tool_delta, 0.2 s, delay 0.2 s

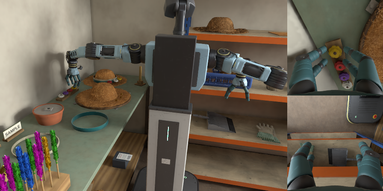R 616 541 1354, 0 100 0, -98 0 22, 112, tips 19 -66 131, 19 66 131, -19 66 131, -19 -66 131. L -509 570 1605, -6 100 3, 85 7 -52, 40, tips 19 28 131, 19 -28 131, -19 -28 131, -19 28 131. Base. Camera 1386, 1 37 93, 100 -3 0

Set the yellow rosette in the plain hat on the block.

R500500500t500500500i500500500m500500500r500500500 L499501526500500500491t500498500i500503499m500503500r500497499 B500500500
